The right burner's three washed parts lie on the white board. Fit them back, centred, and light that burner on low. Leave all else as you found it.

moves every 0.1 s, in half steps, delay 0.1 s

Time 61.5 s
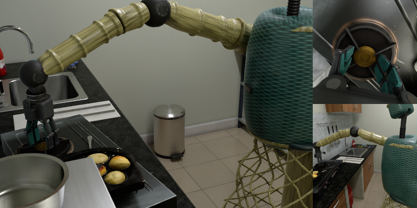C522 R404648535500600500592500460066e498555603

R519452513496502501474
R533454523491508503500e519418546
R548468530483512506500
R554484535478516509500
R556494536474518511500
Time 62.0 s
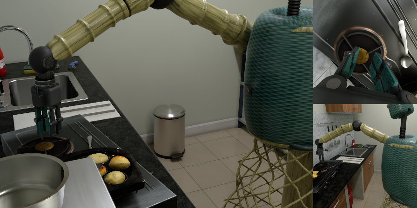C522 R411639540496600493589500455040e503538611

R558498536472520511500
R558500536472520511500
R557500538472520511500
R557500538472520511500
R557500538474520511500
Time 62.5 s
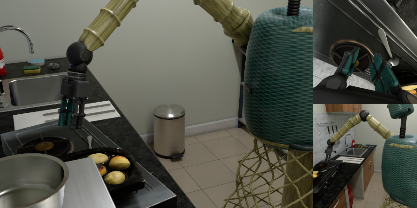C522 R426638549481594470580497439040e512515630

R557500538474518511500
R556502536472518511500
R554504537472518511500
R552506536475516514500
R549512532477514520500
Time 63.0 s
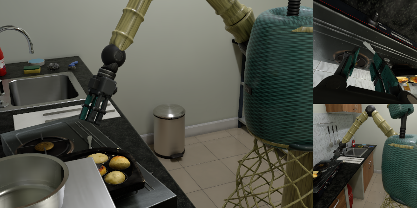C522 R442639560463580453568488428040e519505647

R545522529480510523500
R541528529482508527500
R539532527483506531500
R540532525483504533500
R540532525483504531500
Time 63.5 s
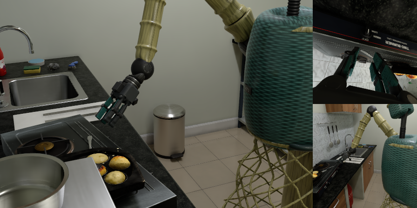C522 R454645568442559444564490424040e516507654

R537532524483506531500
R530536522486508528500
R525544517490510522500
R515552508497512516500
R505554503501512510500
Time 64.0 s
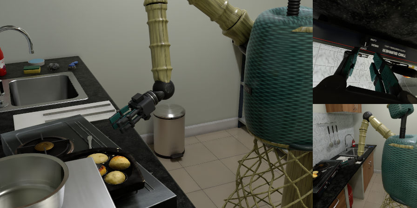C522 R464654574426534442561496421040e503521650

R500544500501510504500
R500528500503506501500
R500512500
R500504500500502500500
hold
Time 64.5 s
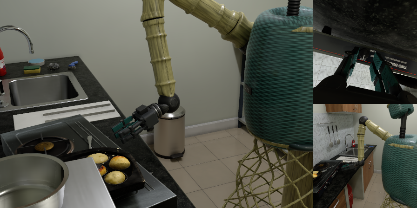C522 R464663575421532448555500416040e497531641

hold
R494504494500500500484
R486508490
R478512484
R473512482
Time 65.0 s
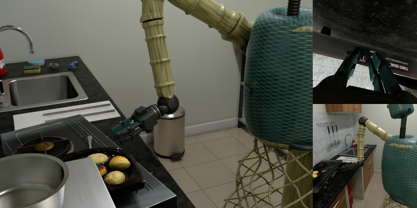C522 R463664574420532448554500416026e497532641

R473508483
R479504486
R484502490
R489500493
hold
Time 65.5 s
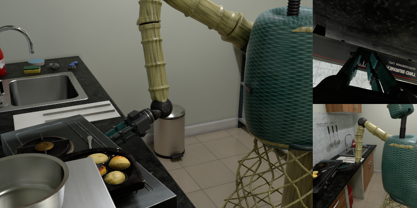C522 R456667570420532448554500416024e496535639

hold
R502500499500498500485
hold
R500500500
hold
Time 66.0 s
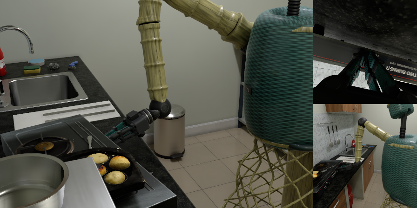C522 R456667569421532448555500416011e496535639

R502500499503502501500
R502500499506502504497
R502500499513500508500
R501500497521500514500
R501500497528498520500
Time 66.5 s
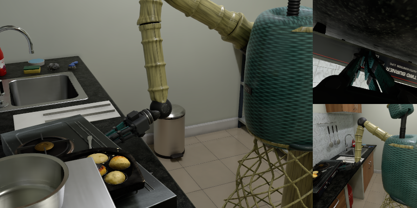C522 R456666569419531450554506416011e497534635

R501500497527498525500
R499502498525496530500
R499502498523494532500e515522430
R499502496523494532500e498528461
R497502497525492532500e488532483
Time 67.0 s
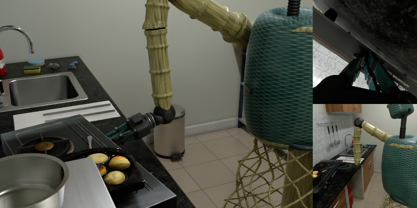C522 R456667569413522456549542424011e503536614

R497502497525492530500e483532493
R497502497525492530500e484532495
R497502497525490530500e483532499
R497500497525490530500e487528498
R497500497525488530500e494524483
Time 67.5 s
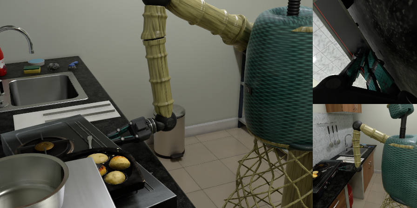C522 R456667569412509453539570441011e499544612

R497500497526488529500e494520489
R497500497526488527500e492518496
R497500497527490525500e490514508
R499500496531494523500e495510504
R499500496537496528500e497506503
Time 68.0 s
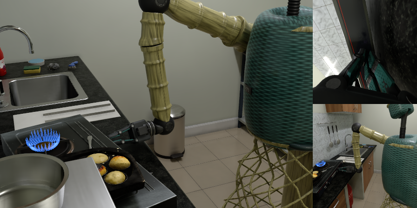C522 R456667570415501447525589461011e497547611

R499500496547496533500e498504501
R499500496557496538500e495500510
R499500496565498544500e498500501
R499502496571498548500e517500463
R499502496575498549500e534496436
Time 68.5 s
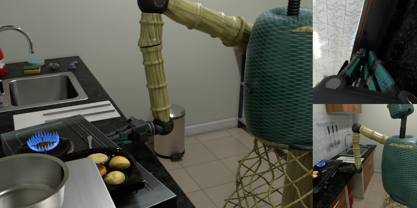C522 R456667570416500446495600507011e497548612

R499502496573498548500e517496469
R499502496568498545500e495500510
R499502496556500536500e486502528
R499502498545500529500e497500505
R499502496534500520500
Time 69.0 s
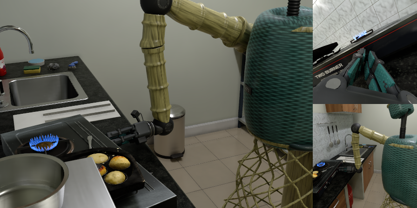C522 R456667570416499446457563565011e499548607

R499502496523500513500
R499502496513498506500e511498482
R499504496505498503500
hold
hold
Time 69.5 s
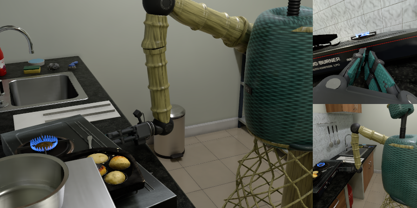C522 R456667569416499445452549573011e501547603

R499504498501500497519
hold
hold
R499498498
R504498501
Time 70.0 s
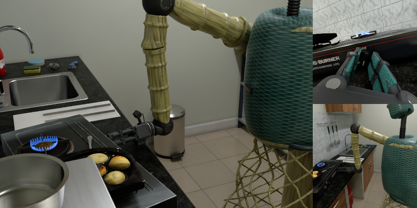C522 R455668569416500445452549573030e501547603

R513498506
R525494517
R541484529503500497500e506478511
R554470537506500492500e516452518
R559452539508500487500e534424520
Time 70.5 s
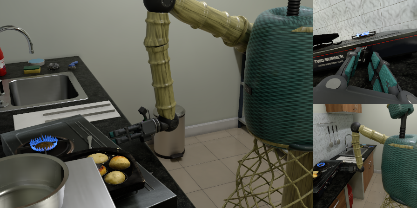C522 R462665574416503446453548574030e502545603

R554448535510500486500e545416521
R540460527509500489500e538432519
R522476516506500492500
R508490506
hold
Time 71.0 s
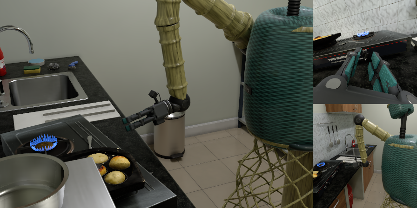C522 R473655581417515446458548577030e511527608

hold
hold
hold
hold
hold
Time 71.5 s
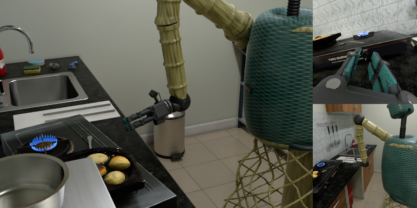C522 R473655581417515446458548577030e512527608

hold
hold
hold
hold
hold
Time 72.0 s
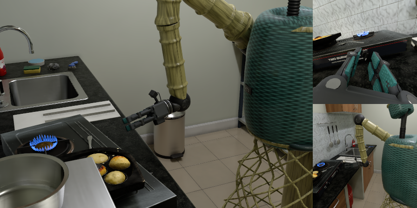C522 R473655581417515446458548577030e512527608

done
